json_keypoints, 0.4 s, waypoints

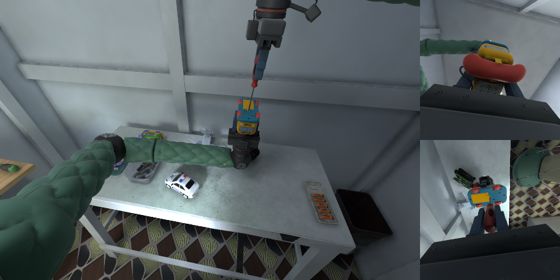R 628 -36 538, 2 4 -100, -100 -9 -3, 22. L 651 -28 390, -1 0 100, 0 100 0, 57. Base. Head 9 39. Camera 149 13 688, 76 13 -64, 16 -99 0
{"right": {"points": [624.8, -41.5, 657.4, 648.3, -34.5, 538.1, 606.9, -38.3, 537.0]}, "left": {"points": [652.5, -27.3, 270.0, 650.9, 10.9, 390.2, 651.2, -66.4, 389.9]}, "base": [0.0, 0.0, 0.000], "head": [0.164, 0.681]}

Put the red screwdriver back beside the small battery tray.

{"right": {"points": [623.0, -39.6, 654.0, 632.8, -42.3, 534.0, 617.9, -28.7, 534.2]}, "left": {"points": [650.4, -26.9, 273.6, 650.7, 6.4, 393.7, 650.7, -61.0, 393.5]}, "base": [0.0, -0.1, -0.001], "head": [0.171, 0.671]}
